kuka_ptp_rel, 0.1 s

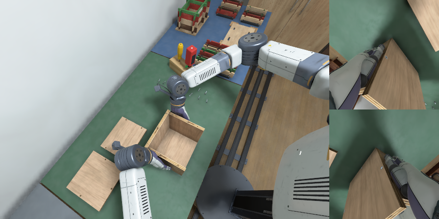R joints 66 36 -85 91 99 -71 144, 487 -36 106, -12 88 -46, -27 -47 -84, 28, tips 53 105 74, 27 143 97, 4 153 102, -17 144 99, -40 123 85. L joints 49 31 -59 91 84 -87 144, 488 33 109, -14 -88 -46, 26 -48 84, 29, tips 56 -104 74, 26 -143 97, 4 -153 101, -17 -145 97, -40 -123 85. Torso joints 799. Base. Camera 376 175 773, 26 -40 -88, -87 -49 -3

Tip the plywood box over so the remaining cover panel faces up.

R: PTP_REL {A1 0.05, A2 0.11, A3 0.03, A4 0.33, A5 -0.19, A6 0.20, A7 0.31}
R: GRIP(29.1)
R: SET_ring({ring_x -0.3, ring_y 0.3, ring_z -1.0})
L: PTP_REL {A1 0.03, A2 0.06, A3 0.02, A4 0.12, A5 0.01, A6 -0.01, A7 -0.15}
L: GRIP(29.3)
L: SET_thumb({thumb_x 0.9, thumb_y 0.5, thumb_z -0.1})
